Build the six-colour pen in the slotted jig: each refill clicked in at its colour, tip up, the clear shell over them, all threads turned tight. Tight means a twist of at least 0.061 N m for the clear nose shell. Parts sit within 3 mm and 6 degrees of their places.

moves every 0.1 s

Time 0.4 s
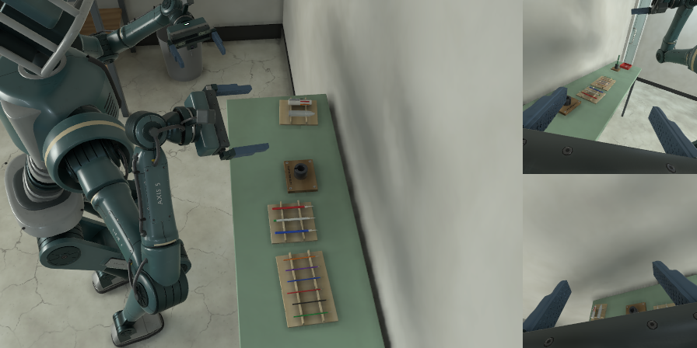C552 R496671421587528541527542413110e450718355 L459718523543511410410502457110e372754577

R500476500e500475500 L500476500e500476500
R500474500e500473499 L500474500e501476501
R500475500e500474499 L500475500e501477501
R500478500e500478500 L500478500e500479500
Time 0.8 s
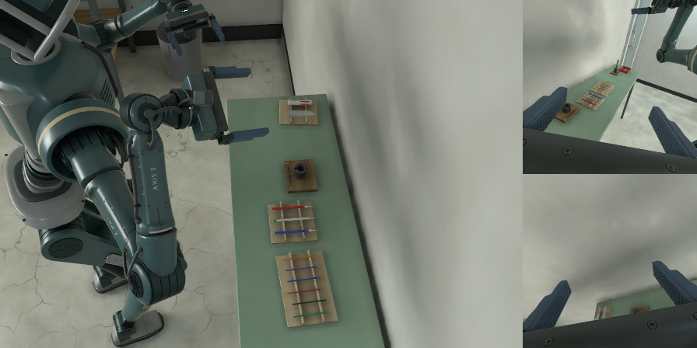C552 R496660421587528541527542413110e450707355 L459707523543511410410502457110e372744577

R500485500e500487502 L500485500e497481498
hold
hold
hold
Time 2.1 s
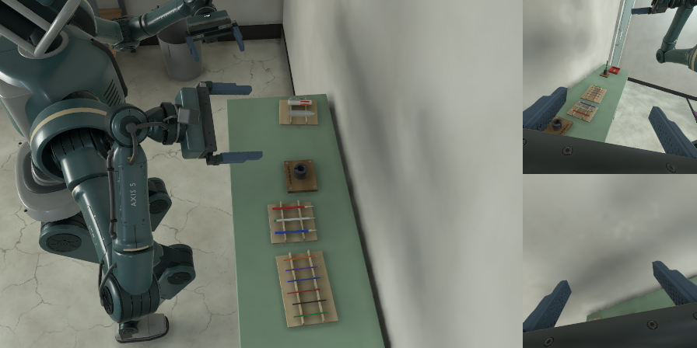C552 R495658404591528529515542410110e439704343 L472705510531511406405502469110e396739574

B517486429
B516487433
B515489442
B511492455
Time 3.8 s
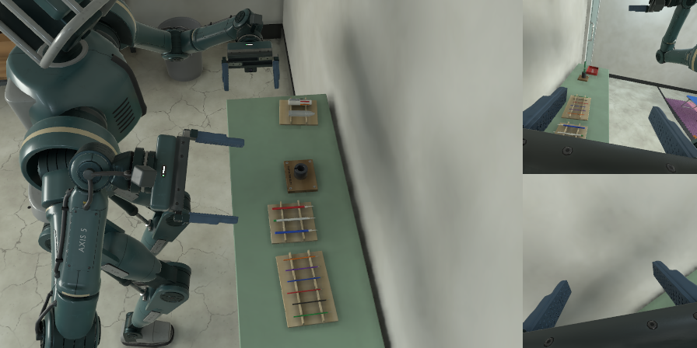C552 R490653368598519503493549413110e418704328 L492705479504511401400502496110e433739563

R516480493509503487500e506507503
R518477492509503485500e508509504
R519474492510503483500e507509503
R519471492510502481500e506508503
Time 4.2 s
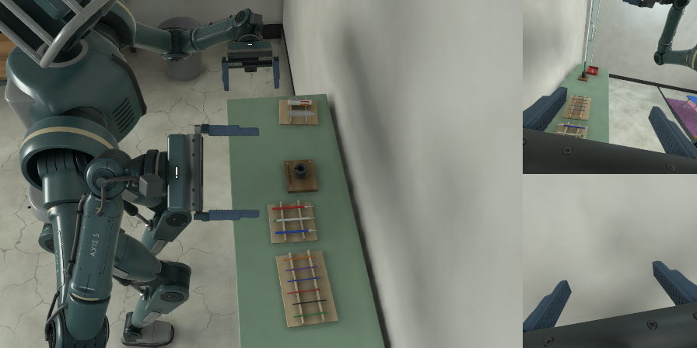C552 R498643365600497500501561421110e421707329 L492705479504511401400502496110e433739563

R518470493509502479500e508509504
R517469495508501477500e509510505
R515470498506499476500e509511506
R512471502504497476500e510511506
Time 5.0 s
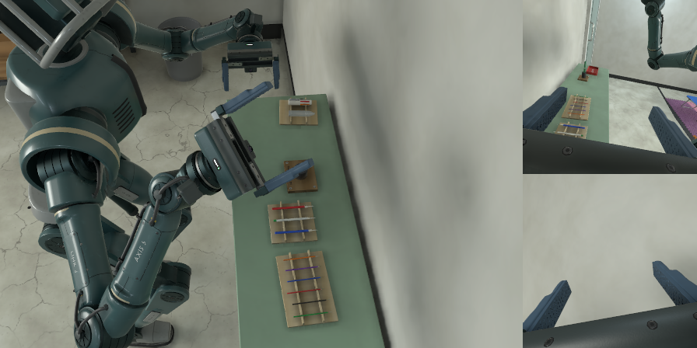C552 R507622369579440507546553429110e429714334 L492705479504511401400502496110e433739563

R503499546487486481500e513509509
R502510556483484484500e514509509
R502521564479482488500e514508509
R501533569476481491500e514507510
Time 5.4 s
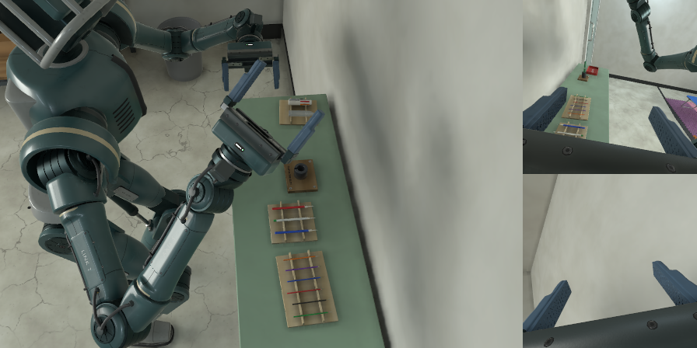C552 R509627395556430543574519435110e435718338 L492705479504511401400502496110e433739563

R500544572473481495500e513506510
R500557572471481498500e513505510
R501571571468481502500e513504509
R500579565466482505500e514502509
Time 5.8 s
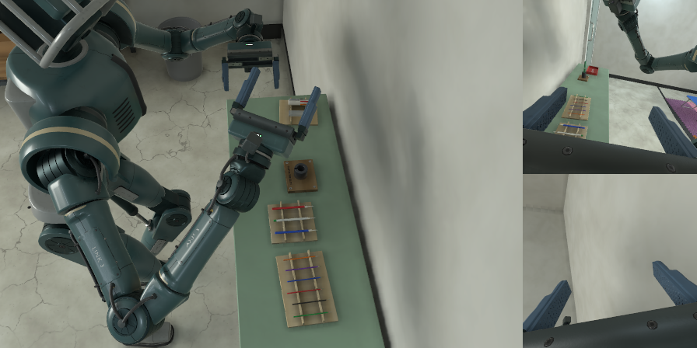C552 R510652425538455581589494455110e440721342 L492705479504511401400502496110e433739563

R499584555465485508500e513502509
R498587545465487509500e512502509
R498588535466489510500e512501508
R498586524467492511500e511500508
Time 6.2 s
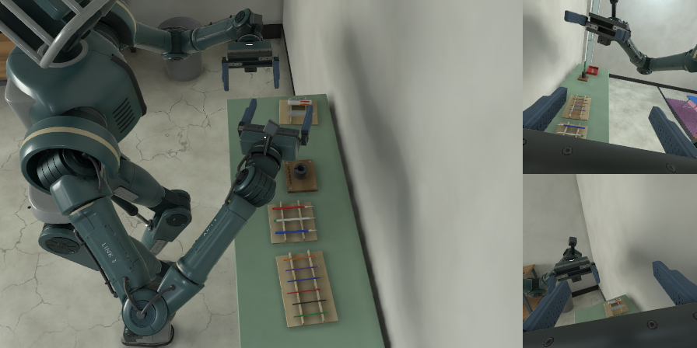C552 R509688444525504597597490476110e446722346 L492705479504511401400502496110e433739563

R497583514467495511500e510500507
R497576506469496510500e510499507
R497568500471498510500e509499506
R498558494474500509500e508499506
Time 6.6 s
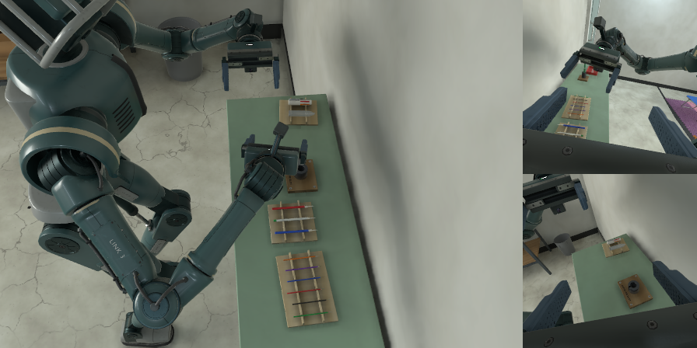C552 R509716446517543588598496483110e450722349 L492704479504511401400502496110e433739563

R498550491477500507500e507500506
R499541490481501505500e506500505
R499532490484501504500e505500504
R499524491487501503500e504499503
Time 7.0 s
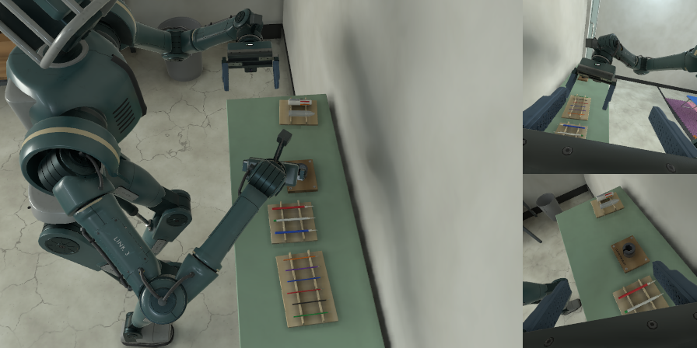C552 R508735442513570571598499482110e452722351 L492705479504511401400502496110e433739563

R500516493491501502500e503499503
R500509496495501502500
hold
hold
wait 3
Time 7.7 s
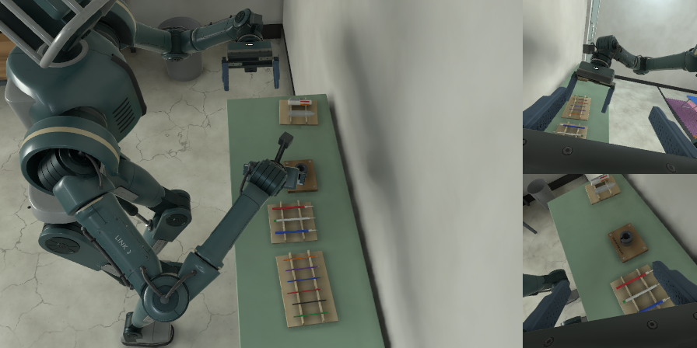C552 R508738441512574566598500481110e453722352 L492705479504511401400502496110e433739563

L500500500500500499500
L500501500501500498500
L501502500501500496500
L501503501502501494500
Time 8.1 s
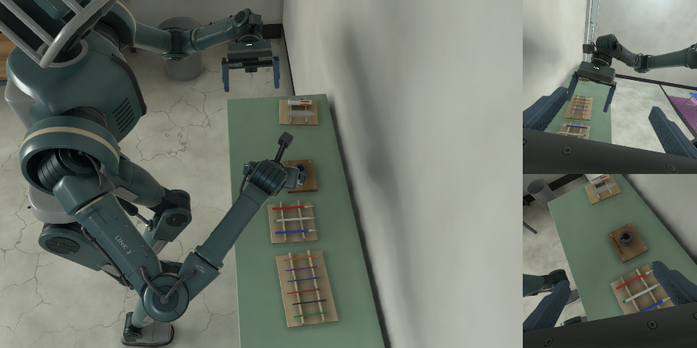C552 R508738441512574566598500481110e453722352 L492705479505512401400506496110e433739562

L502504501503501492500
L502505501504501489500
L502507501504501487500e500498503
L502508502504501485500e499497504
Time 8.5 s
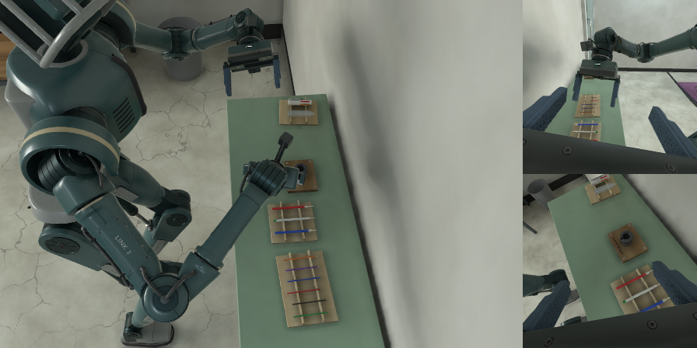C552 R508738441512574566598500481110e453722352 L493707479505516401402520498110e433739563

L503508502505502483500e500497504
L503509503506502481500e500497503
L504510503507503480500e501497503
L504511503508504478500e501497502
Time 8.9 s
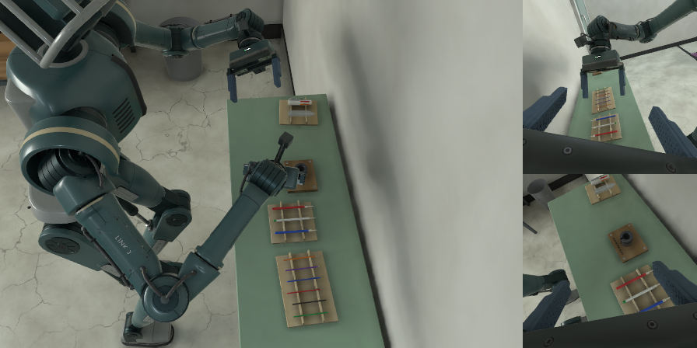C552 R508738441512574566598500481110e453722352 L495711481508523403413549505110e433737564

L504512504509505476500e501496502
L504513505510505475500e501496503
L505513506510506474500e501496504
L506513507511508472500e501496504
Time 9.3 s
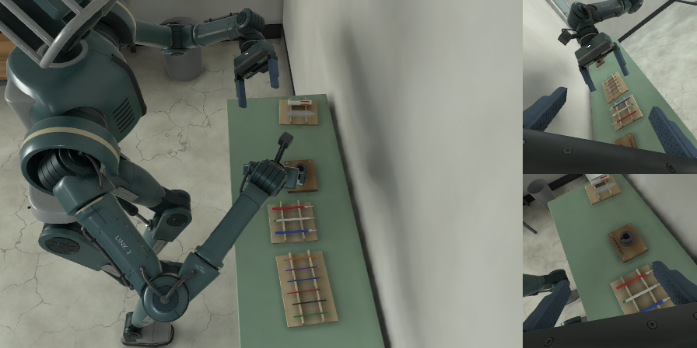C552 R508738441512574566598500481110e453722352 L497717483510534406437575520110e433736565

L506514507512509471500e501495504
L505515508512510471500e500496504
L506515509513511470500e500496504
L507515511514513469500e501495504
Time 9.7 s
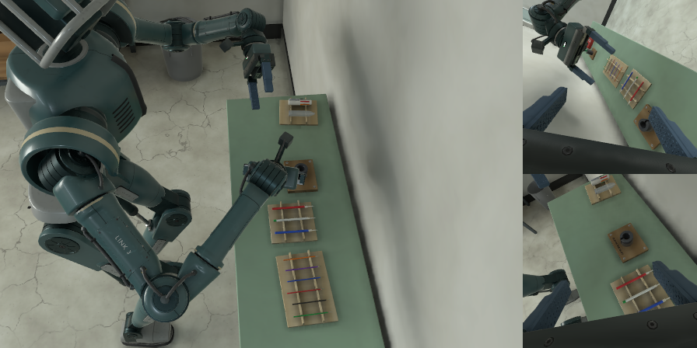C552 R508738441512574566598500481110e453722352 L499723486514545412478588542110e433734567

L507516511515514469500e501494504
L507516512515516469500
L507516513516517469500
L507516514517518469500
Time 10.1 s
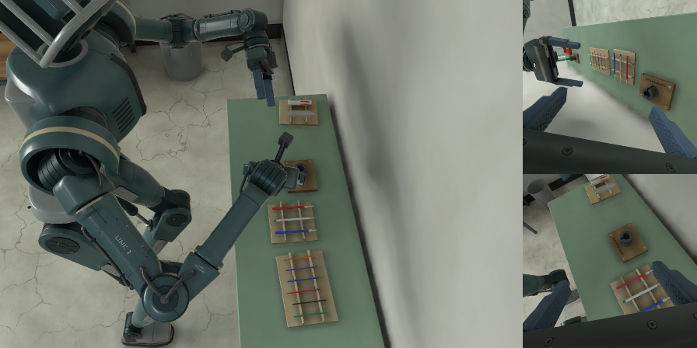C552 R508738441512574566598500481110e453722352 L502729491517556419522578558110e434732568

L506515515517519470500
L506514516518521470500
L507514517519522471500
L507514518519523472500
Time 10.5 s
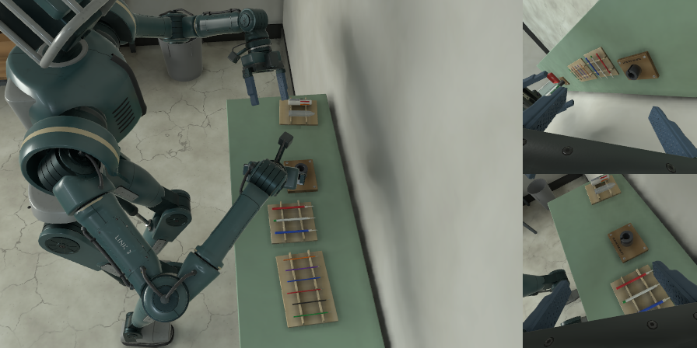C552 R508738441512574566598500481110e453722352 L505736498522569431572537559110e434730571

L507514519519524474500
L507513520519525475500e500496503
L506512520520526476500e500497503
L506511520520526477500e500496504
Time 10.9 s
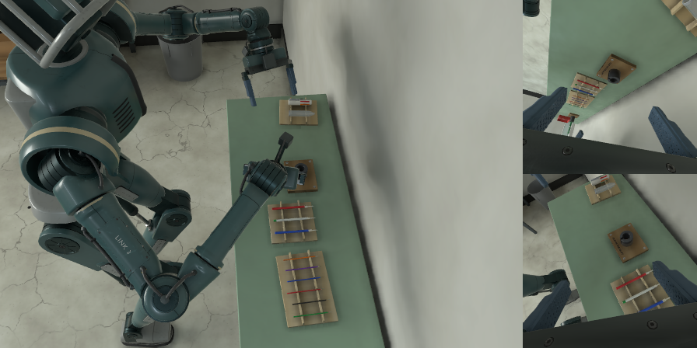C552 R508739441512574566598500481110e453722352 L508741506525578443594493532110e434728572

L506510520520527479500e500494504
L506509521520527480500e500494504
L505509521520527482500e499495504
L504508521520527484500e499495504
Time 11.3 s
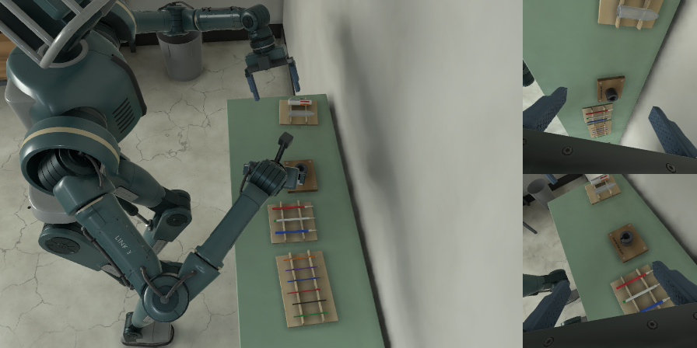C552 R508738441512574566598500481110e453722352 L510745515529585456592463488110e433725574

L505507521520527485500e499495504
L504507521519526487500e499495504
L504506521519525488500e499496503
L504504520518525490500e499496503
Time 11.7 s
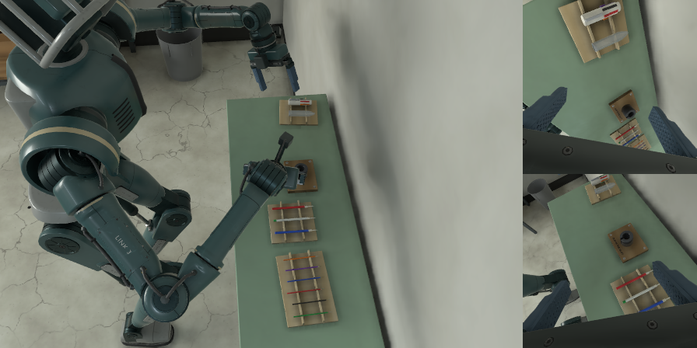C552 R508738441512574566598500481110e453722352 L512747524531590470572457446110e433723576

L503504519518524491500e499496503
L503504518517523492500e499496503
L502503517516522494500e499496503
L502502517515521495500e499496503
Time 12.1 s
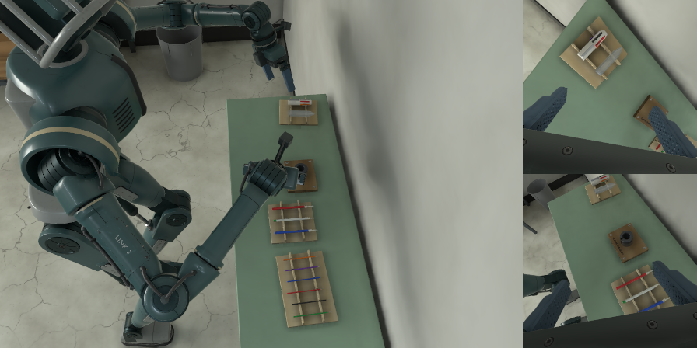C552 R508738441512574566598500481110e453722352 L513749531533593481545467417110e433722577

L502502516514520496500e499497502
L502501515513518497500e499497502
L501501514512516497500e499497502
L501501513511515498500e499498502
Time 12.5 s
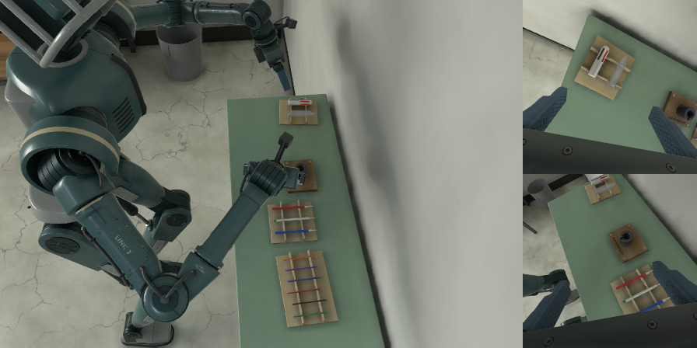C552 R508738441512574566598500481110e453722352 L514749538534594490520483404110e432720578

L501501511510514499500e500498502
L501500510509512499500e500498501
L500500509508510499500
L500500507506508499500
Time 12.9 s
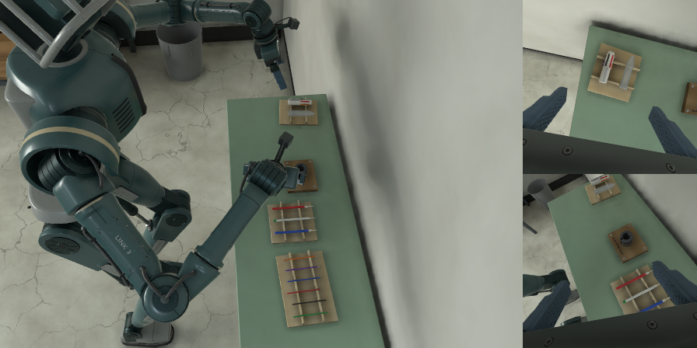C552 R508738441512574566598500481110e453722352 L514749541534594496505494400110e432719578

L501500506505506500500
L501500504504505500500
hold
L500500501501502500500
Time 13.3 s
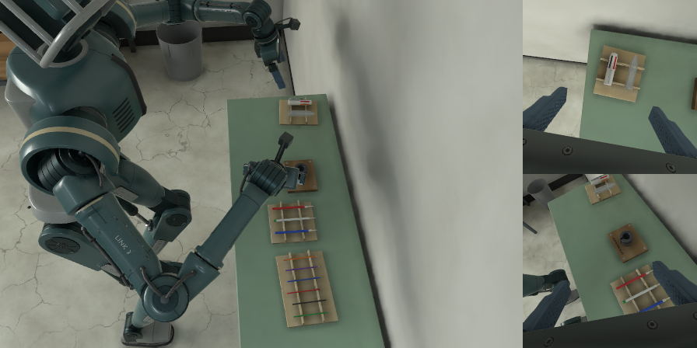C552 R508738441512574566598500481110e453722352 L514749543534594499498500400110e432718579

hold
L500500500500500500500
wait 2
R514498510500500499460 L513501501500500506460
R529497519500500499460 L525504503500500512460
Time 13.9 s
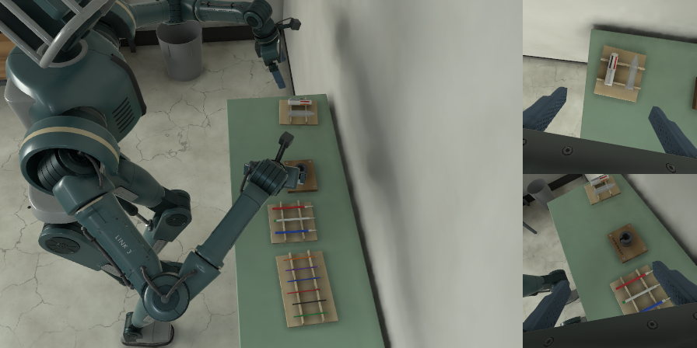C552 R510738442513574566598500481109e454722354 L516749543532595499497500400107e435718577

R542501527500500500460 L530514503500500516460
R544506529500500500460 L525524502501500517460
R534514527500500499460 L515529501501500516460
R522521522500500499460 L506529501501500513460
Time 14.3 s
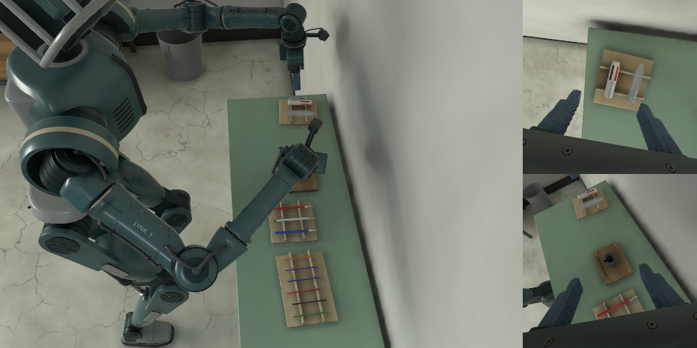C552 R525739452512574566598500482077e466722369 L526756544511599499497500400076e450717565

R511521514500500500460 L501523501500500508465
R505515508500500500464 L500515500500500504500
R502508503 L500507500
hold
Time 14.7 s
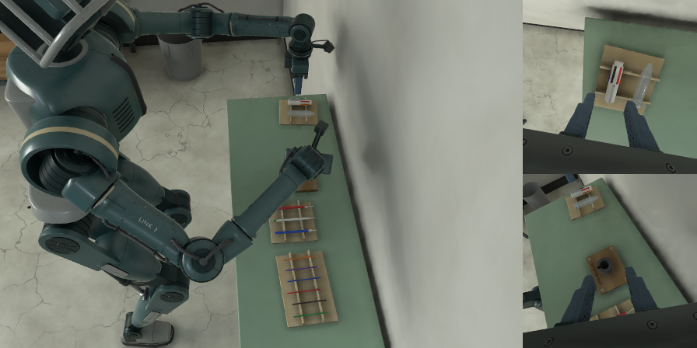C552 R529747458512574566598500482037e467724373 L527765544500600499497499400036e453718561

hold
hold
R501498498 L509507499500500499500
R501496496 L518516497
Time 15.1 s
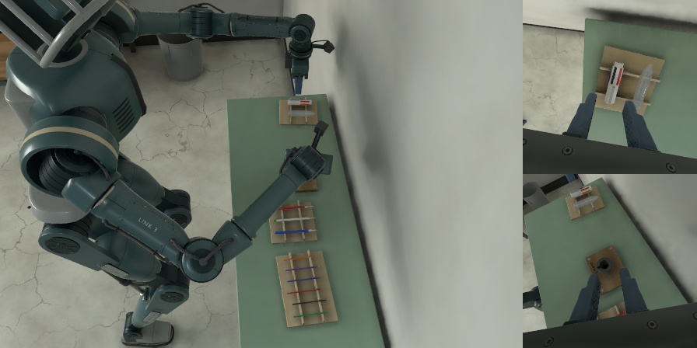C552 R529747457512574566598500482028e467724373 L528766544501600500497500400036e454718560

R502495495 L520524496500500499500
R501496495 L516528497
R500501501 L500500501500500501500
hold
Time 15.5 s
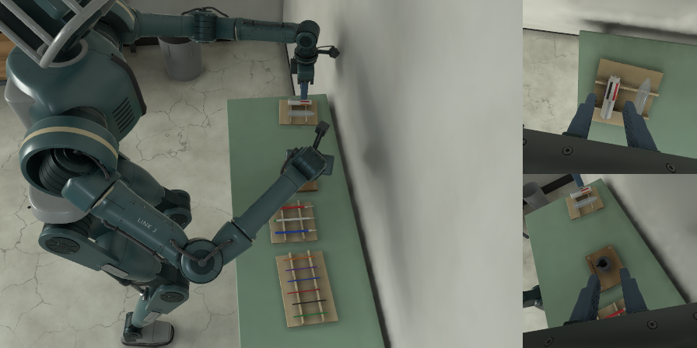C552 R530745456512574566598500482028e467724372 L532770544502600499497500400036e457718556

L500500499
hold
hold
L505510499500500495500
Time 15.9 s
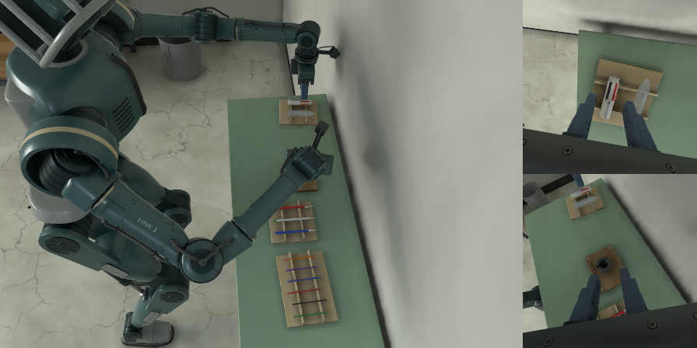C552 R530746457512574566598500482028e467724373 L532770543502600499498499400036e457718556

L510520498500500491500
L508522499500500493500
L505517500
L502512500
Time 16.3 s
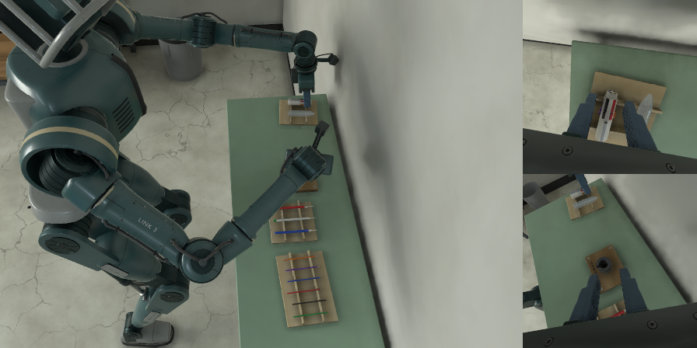C552 R530746456512574566598500482028e467724373 L535777543510599499498500400036e455722556

L500508500
hold
L500501500
L500500500500500500464
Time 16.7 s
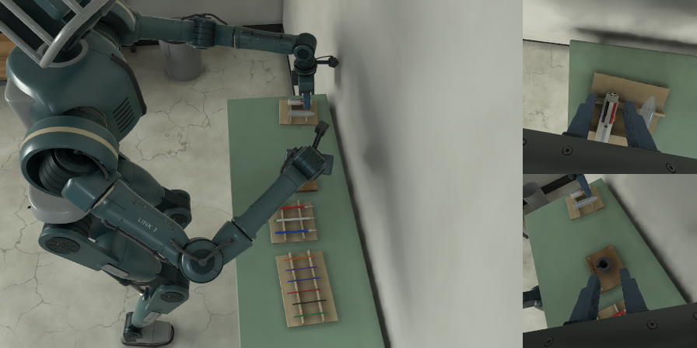C552 R530746456512574566598500482028e467724373 L535779543510599499497500400035e455722555

hold
L500500500
hold
hold
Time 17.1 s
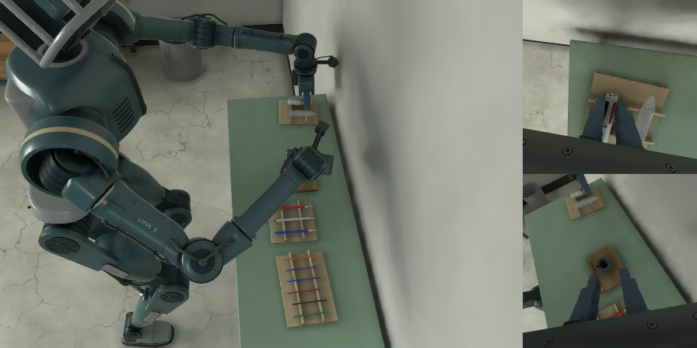C552 R530746456512574566598500482028e467724373 L535779543510599499497500400015e455722555

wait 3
L500496500
L500491500500500499500
L501483499500497493500
L500477498501494487500
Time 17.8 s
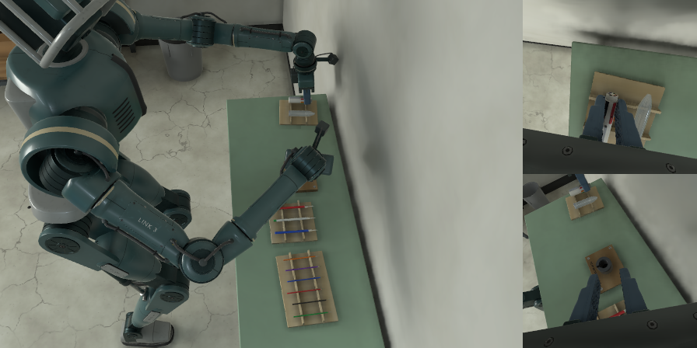C552 R530746456512574566598500482028e467724373 L535777543512599499498500400014e454722558

L496475497501493483500
L492475494501494482500
L488478492502495482500
L485480489502496483500
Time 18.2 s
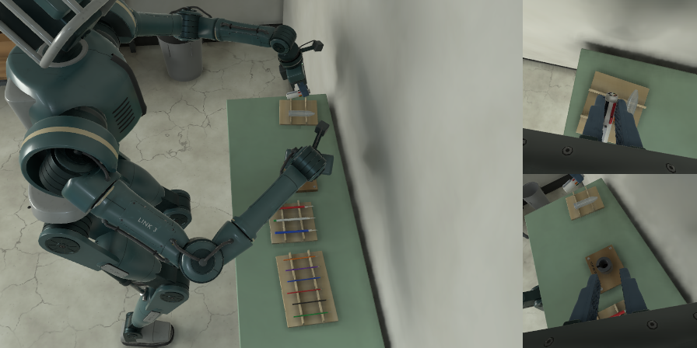C552 R530746457512574566598500482028e467724373 L533767541535594503507501400014e442724568

L483483487502497483500
L482485486502498482500
L481487485502499481500
L481488484502500482500
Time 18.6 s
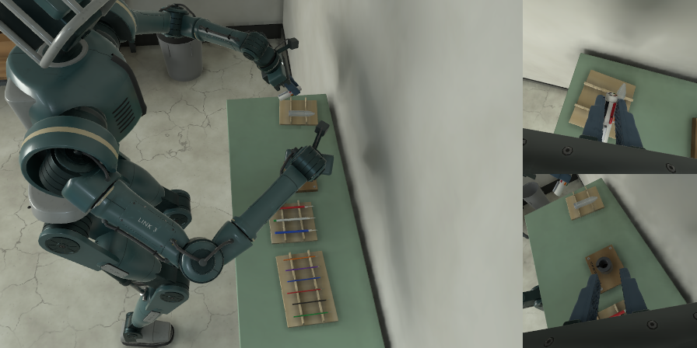C552 R530746457512574566598500482028e467724373 L524759535561579509512502401014e431726575

L480490483503502482500
L480492482503503482500
L480493482502503482500
L481493481501503482500
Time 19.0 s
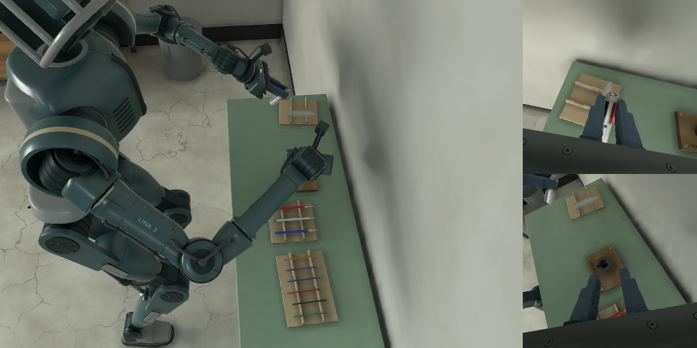C552 R530746456512574566598500482028e467724373 L517756529577563509510502400014e421729578

L481494480501504482500
L481495480501503481500
L481496479501502481500
L482497477501502481500
